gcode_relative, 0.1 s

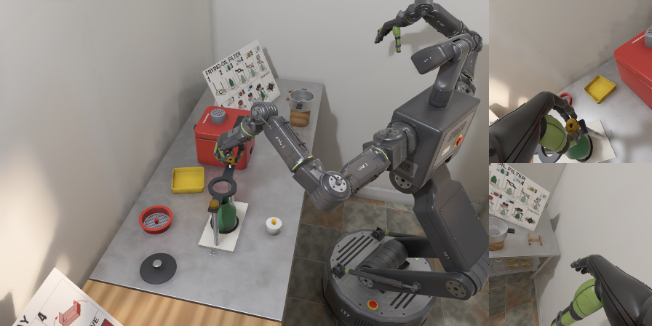R 402 -310 345, 0 0 -100, 99 -16 0, 96, tips 15 -12 123, 21 106 124, 4 106 125, -13 107 122, -28 104 102. L 386 589 223, 0 0 -100, -73 -68 0, 21, tips 15 -27 124, 24 -62 125, 6 -65 125, -10 -43 56, -22 -42 51. Base. Camera -386 1221 1049, 57 -51 -65, -67 -74 0

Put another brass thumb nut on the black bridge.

T2 G91 G1 X0.0 Y-0.1 Z-1.9 A0.0 B0.0 C0.0 S5.6
